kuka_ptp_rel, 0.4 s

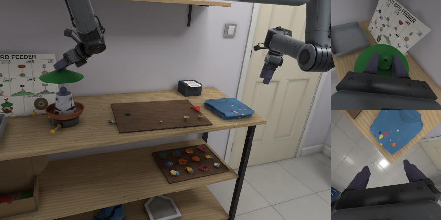R joints -27 -5 8 127 53 -99 57, 247 -309 232, 9 13 -99, 87 -48 2, 94. L joints 12 81 -65 101 9 -62 -60, 393 631 269, 46 69 -56, 83 -56 0, 38. Torso joints 686. Base. Camera -780 553 576, 86 -30 -40, -30 -95 7

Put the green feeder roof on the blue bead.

R: PTP_REL {A1 0.02, A2 0.03, A3 0.06, A4 0.00, A5 -0.01, A6 -0.04, A7 -0.02}
L: PTP_REL {A1 0.17, A2 -6.34, A3 -3.08, A4 -7.48, A5 6.85, A6 2.29, A7 -4.89}
L: GRIP(0.4)
